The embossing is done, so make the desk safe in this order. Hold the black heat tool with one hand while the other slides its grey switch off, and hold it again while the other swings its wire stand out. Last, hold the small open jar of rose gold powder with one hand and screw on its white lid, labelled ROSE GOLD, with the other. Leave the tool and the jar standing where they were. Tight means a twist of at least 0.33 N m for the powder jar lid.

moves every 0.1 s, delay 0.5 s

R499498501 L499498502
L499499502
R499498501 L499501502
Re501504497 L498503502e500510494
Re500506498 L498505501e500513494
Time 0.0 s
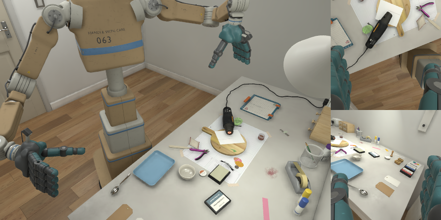C536 R406655380597516483487477404157t500404681i543593684m514593684r486593684l457593684e330624472 L578608507500600500410500456157t500597680i543407683m514407683r486407683l457407683e564574583

Re499508498 L499506501e500515493
Re498508498 L499508501e500516494
Re497510498 L499511502e500518494
R499497501e496511497 L499512502e500520494
Re496512497 L499514502e500522494
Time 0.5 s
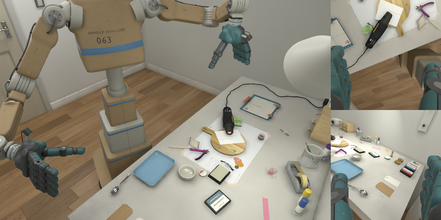C536 R406655380597516483487477404157t500404681i543593684m514593684r486593684l457593684e330624472 L578609507500600500410500456157t500597680i543407683m514407683r486407683l457407683e564575583

Re495513497 L499515501e500523494
Re495513497 L499517501e500524494
R499498500e495513497 L499518501e500525494
Re495513496 L499519502e500525495
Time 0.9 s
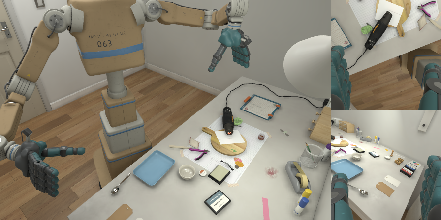C536 R406655380597516483487477404157t500404681i543593684m514593684r486593684l457593684e327628472 L578614507500600500410500456157t500597680i543407683m514407683r486407683l457407683e564580583

Re495514496 L499520502e500525495
Re494514496 L499521502e500526495
Re494513496 L499521502e500526495
Re495513495 L499520502e500525495
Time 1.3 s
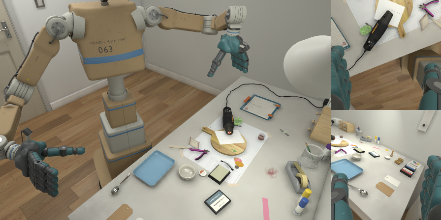C536 R406655380597516483487477404157t500404681i543593684m514593684r486593684l457593684e324633473 L578622507500600500410500456157t500597680i543407683m514407683r486407683l457407683e564587583

Re495513495 L499520502e500525495
Re495513495 L499521501e501526495
Re495512495 L499520501e501525495
Re495512495 L499519502e501524496
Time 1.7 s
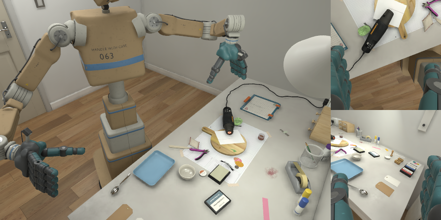C536 R406655380597516483487477404157t500404681i543593684m514593684r486593684l457593684e320639472 L578631507500600500410500456157t500597680i543407683m514407683r486407683l457407683e565596584

Re495512494 L499518502e501522496
Re495511494 L499517502e501522496
Re496510494 L499515502e501521495
Re497509495 L499513502e501519495
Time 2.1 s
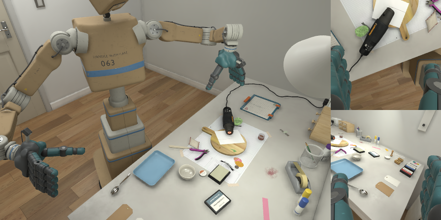C536 R406655380597516483487477404157t500404681i543593684m514593684r486593684l457593684e316643471 L578641507500600500410500456157t500597680i543407683m514407683r486407683l457407683e565604584

Re499508495 L499512502e501517496
R499499501e500508496 L499511502e501516496
Re501507496 L499509502e501515495
L500506502
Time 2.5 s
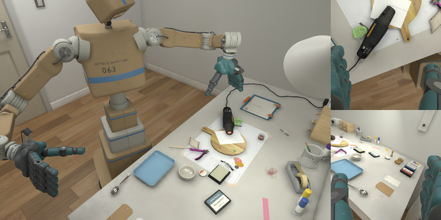C536 R406655380597516483487477404157t500404681i543593684m514593684r486593684l457593684e311647469 L578650507500600500410500456157t500597680i543407683m514407683r486407683l457407683e565612585

R499499501e502506497 L500504502e500511495
L499503502
hold
hold
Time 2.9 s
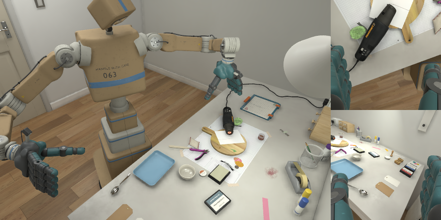C536 R406655380597516483487477404157t500404681i543593684m514593684r486593684l457593684e309649468 L578656507500600500410500456157t500597680i543407683m514407683r486407683l457407683e566616585

hold
hold
R505499503503500500500t500505500i500495500m500495500r500495500l500495500
R513497504507499500500t500511500i500489500m500489500r500489500l500489500
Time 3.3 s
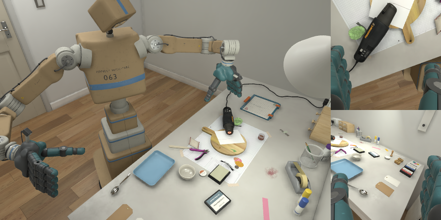C536 R406655380597516483487477404157t500404681i543593684m514593684r486593684l457593684e308650468 L578658507500600500410500456157t500597680i543407683m514407683r486407683l457407683e566618586

R525494507512499501500t500511500i500489500m500489500r500489500l500489500
R535493509517499502500t500510499i500489500m500489500r500489500l500489500
R544491512521498502500t500509499i500489500m500489500r500489500l500489500
R549490513523498502500t500510499i500489499m500489499r500489499l500489499
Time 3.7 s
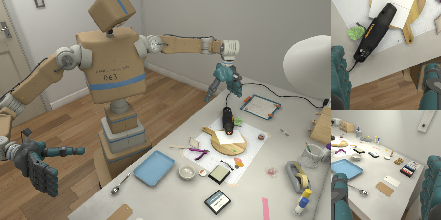C536 R407655380597516483487478403157t500404681i543593684m514593684r486593684l457593684e308650468 L578658507500600500410500456157t500597680i543407683m514407683r486407683l457407683e566618586

R550490514524499502500t500510499i500490499m500490499r500490499l500490499
R550490515524499503500t500510500i500489500m500489500r500489500l500489500
R549489515524498503500t500511500i500488500m500488500r500488500l500488500 L499498502
R549489515524498503500t500511500i500488500m500488500r500488500l500488500
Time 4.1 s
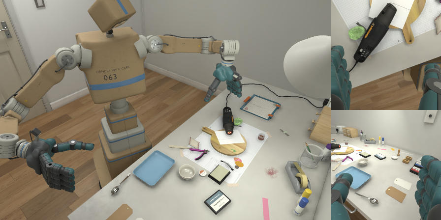C536 R419653383597520489489498401137t500416681i543579684m514579684r486579684l457579684e314654464 L578658507500600500410500456157t500597680i543407683m514407683r486407683l457407683e566618586

R549490514524499503500t500511500i500488500m500488500r500488500l500488500
R549490515523500503500t500511500i500490500m500490500r500490500l500490500
R549489515523500503500t500511500i500495500m500495500r500495500l500495500
R548490515523499503500t500500499i500499500m500499500r500499500l500499500
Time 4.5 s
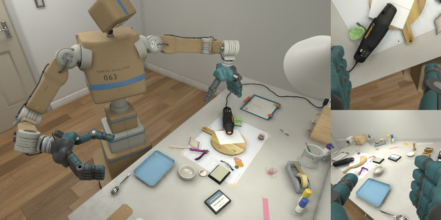C536 R442650389597526500490534406113t500427681i543566684m514566684r486566684l457566684e332662455 L578658507500600500410500456157t500597680i543407683m514407683r486407683l457407683e566618586

R548490516523499504500t500507500i500496500m500496500r500496500l500496500
R549490516523500504500t500502500i500498500m500498500r500498500l500498500
R549489516523500504500t500505500
R547489516523500503500t500502500i500499500m500499500r500499500l500499500
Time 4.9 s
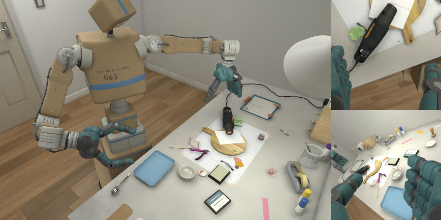C536 R464646395595528511490564424088t500439681i543552684m514552684r486552684l457552684e355666449 L578658507500600500410500456157t500597680i543407683m514407683r486407683l457407683e566618586

R543490515521500503500t500512499i500494500m500494500r500494500l500494500
R536492513518500503500t500502500i500499500m500499500r500499500l500499500
R525493509512500502500t500505500i500499500m500499500r500499500l500499500
R515495506508501501500t500499500i500503500m500503500r500503500l500503500
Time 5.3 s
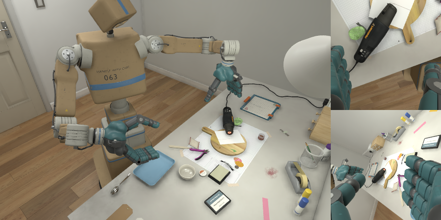C536 R486642402594528522486586451081t500443681i543550684m514550684r486550684l457550684e378665446 L578658507500600500410500456157t500597680i543407683m514407683r486407683l457407683e566618586

R505497502
Ri500502500m500502500r500502500l500502500
hold
hold
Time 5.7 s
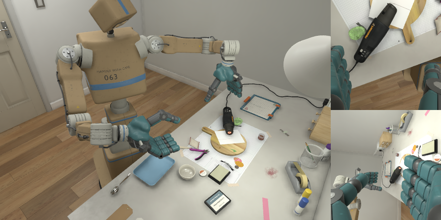C536 R505639408592524531482596479073t500449680i543547684m514547684r486547684l457547684e396660446 L578658507500600500410500456157t500597680i543407683m514407683r486407683l457407683e566618586

hold
hold
R498498501
R497497501
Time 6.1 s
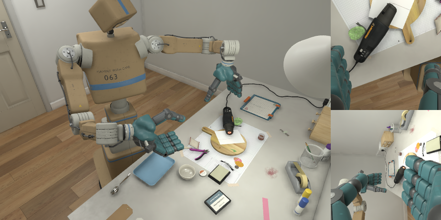C536 R508638409592523531481597484075t500448680i543549684m514549684r486549684l457549684e400659447 L578658507500600500410500456157t500597680i543407683m514407683r486407683l457407683e566618586

R497497501
R497497501
R498498501
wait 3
L498499501499498500500
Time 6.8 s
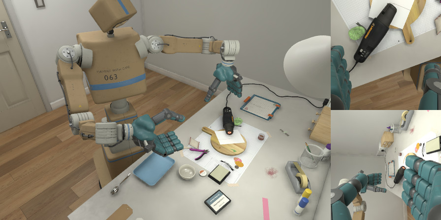C536 R507638409592523531481597484075t500448680i543549684m514549684r486549684l457549684e399659447 L578658507500600500410500456157t500597680i543407683m514407683r486407683l457407683e566618586

L498499501499497500500
L498500500499496500500
L498501499499494500500
L498502499498493501500
L497502498497492501500
L497502498497490501500
L497503497497488501500
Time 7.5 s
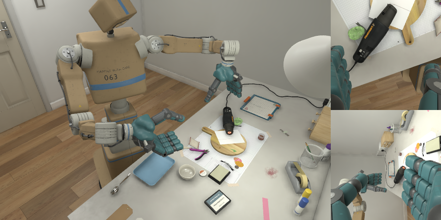C536 R507638409592523531481597484075t500448680i543549684m514549684r486549684l457549684e399659447 L578659507500600499411499454157t500597680i543407683m514407683r486407683l457407683e566617586

L497503496497487502500
L496504495496486502500
L496505496496485502500
L496505496496484503500
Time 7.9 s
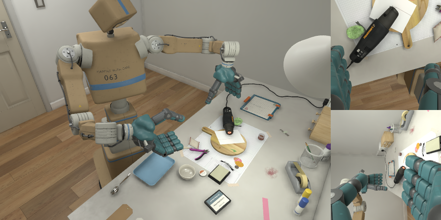C536 R507638409592523531481597484075t500448680i543549684m514549684r486549684l457549684e399659447 L577660505499600496416497445157t500597680i543407683m514407683r486407683l457407683e565617587

L496504494495482504500
L496505494495481504500
L495505494495480505500
L494506493495479506500
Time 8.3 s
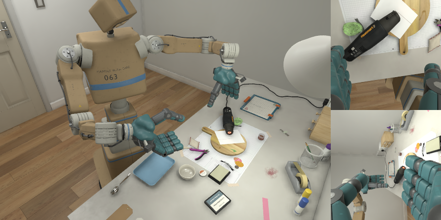C536 R507638409592523531481597484075t500448680i543549684m514549684r486549684l457549684e399659447 L576663503497600491429492430157t500597680i543407683m514407683r486407683l457407683e565618588

L490505492495478509500
L483505490495477513500
L476504488495476519500
L467501485495474526500
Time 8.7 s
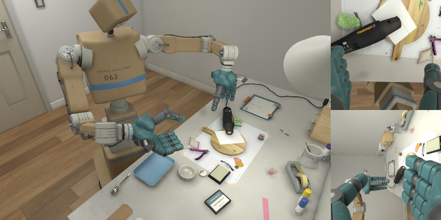C536 R507638409592523531481597483075t500448680i543549684m514549684r486549684l457549684e399659447 L575666500495599484450484415157t500597680i543407683m514407683r486407683l457407683e564617591

L463496483495473531500
L462491482497472534500
L465486482499471537500
L470481481501470540500
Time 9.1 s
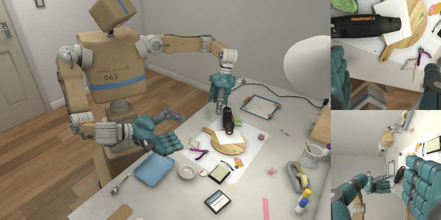C536 R507638409592523531481597483075t500448680i543549684m514549684r486549684l457549684e399659447 L571669495488596474485473405157t500597680i543407683m514407683r486407683l457407683e564617594

L477477481503470543500
L484474481505471545500
L492472482507471547500
L500470483508471549500
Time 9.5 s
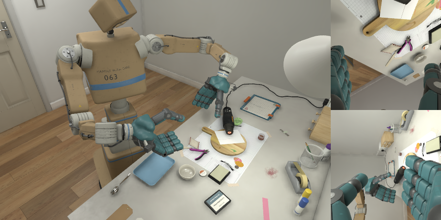C536 R507638409592523531481597483075t500448680i543549684m514549684r486549684l457549684e399659447 L556669487462583458537472411157t500597680i543407683m514407683r486407683l457407683e562620596

L509471484509472551500
L518474486510474553500
L525478489510476556500
L522485496506480555500
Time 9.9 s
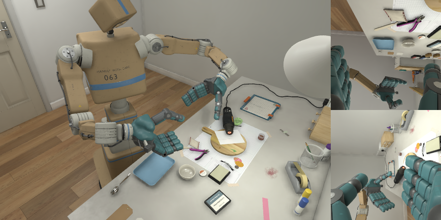C536 R507638409592523531481597483075t500448680i543549684m514549684r486549684l457549684e399659447 L546660478442554439578515439157t500597680i543407683m514407683r486407683l457407683e561625599

L508494505498486549500
L498500512491490543500
L502501513490489539500
L521498502495484534500
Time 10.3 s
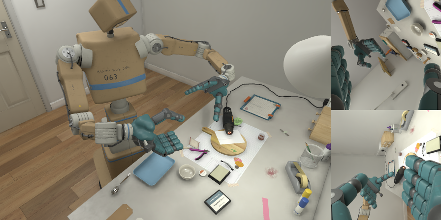C536 R507638409592523531481597483075t500448680i543549684m514549684r486549684l457549684e399659447 L550648470444519419559578478157t500597680i543407683m514407683r486407683l457407683e558630602

L539497487504481527500
L546499480510482521500
L545503481513484519500
L538509486515485519500
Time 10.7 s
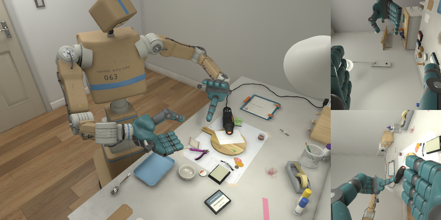C536 R507638409592523531481597483075t500448680i543549684m514549684r486549684l457549684e399659447 L555645470462484409492599486157t500597680i543407683m514407683r486407683l457407683e551643608

L530514490516487519500
L522518494517488519500
L515521498518489519500
L507523502519492519500
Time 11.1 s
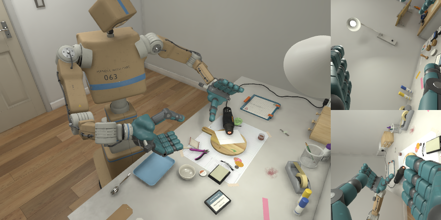C536 R507638409592523531481597484075t500448680i543549684m514549684r486549684l457549684e399659447 L570645466496477403455587481157t500597680i543407683m514407683r486407683l457407683e546649609

L499524506520494518500
L492525509520495517500
L485525513520497517500
L480523516521499517500
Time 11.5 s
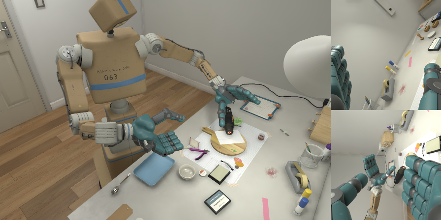C536 R507638409592523531481597484075t500448680i543549684m514549684r486549684l457549684e399659447 L586653460518503402433573489157t500597680i543407683m514407683r486407683l457407683e551646606

L477521519521500516500
L475518521520501514500
L479514523520501512500
L492509523519501508500
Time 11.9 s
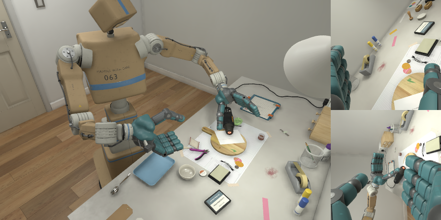C536 R507638409592523531481597484075t500448680i543549684m514549684r486549684l457549684e399659447 L587666462523536410415552499157t500597680i543407683m514407683r486407683l457407683e554640603

L507505522518500503500
L519501522517499500500
L523497522516499499500
L523494522515499499500
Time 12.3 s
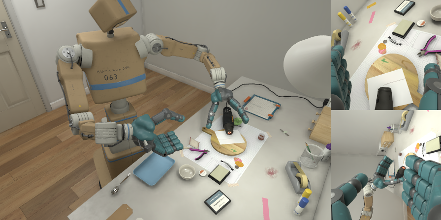C536 R507638409592523531481597484075t500448680i543549684m514549684r486549684l457549684e399659447 L578677469511565425405528511157t500597680i543407683m514407683r486407683l457407683e557634601

L520492522514499500500
L517491521513499500500
L514490520512499500500
L511490520511498501500
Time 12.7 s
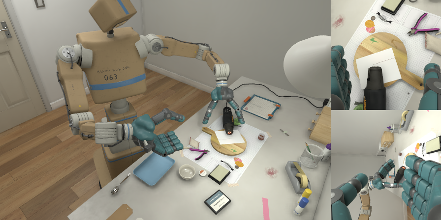C536 R507638409592523531481597484075t500448680i543549684m514549684r486549684l457549684e399659447 L579681479506584446403517516157t500597680i543407683m514407683r486407683l457407683e560631597

L509489519510499501500
L508489518509499501500
L506489517508499501500
L504489515507500502500
